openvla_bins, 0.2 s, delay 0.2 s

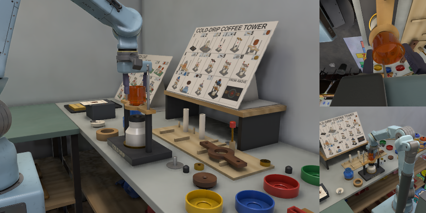R -97 -51 886, 0 98 21, 81 -12 57, 58. Camera 1146, 0 -98 -21

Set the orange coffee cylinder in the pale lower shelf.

128 132 129 128 128 128 180
